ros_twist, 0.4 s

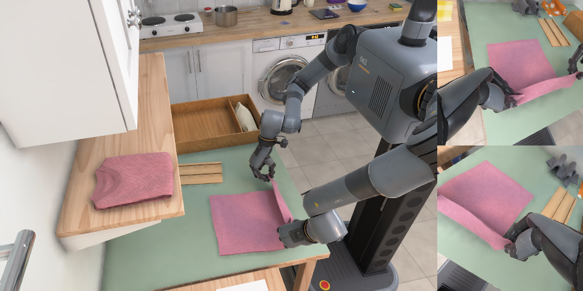R 405 -39 883, -45 11 -89, 90 6 -44, 0, tips 17 41 122, 24 58 124, 6 55 123, -14 42 56. L 398 188 879, -39 -58 -72, -89 4 45, 0, tips 18 -39 124, 24 -53 126, 6 -50 125, -14 -43 56. Base. Camera 686 715 1699, -10 -76 -64, -98 17 -5

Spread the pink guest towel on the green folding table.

right_twist: {linear: {x: 0.042, y: 0.005, z: -0.022}, angular: {x: -0.02, y: 0.53, z: -0.06}}
right_gripper: {position: 0.000}
right_thumb: {thumb_x: 0.000, thumb_y: 0.000, thumb_z: 0.000}
right_index: {index_x: 0.000, index_y: 0.000, index_z: 0.000}
right_middle: {middle_x: 0.000, middle_y: 0.000, middle_z: 0.000}
right_ring: {ring_x: 0.000, ring_y: 0.000, ring_z: 0.000}
left_twist: {linear: {x: 0.034, y: 0.002, z: -0.010}, angular: {x: 0.07, y: 0.52, z: 0.02}}
left_gripper: {position: 0.000}
left_thumb: {thumb_x: 0.000, thumb_y: 0.000, thumb_z: 0.000}
left_index: {index_x: 0.000, index_y: 0.000, index_z: 0.000}
left_middle: {middle_x: 0.000, middle_y: 0.000, middle_z: 0.000}
left_ring: {ring_x: 0.000, ring_y: 0.000, ring_z: 0.000}
cmd_vel: {linear: {x: 0.000, y: 0.000}, angular: {z: 0.000}}
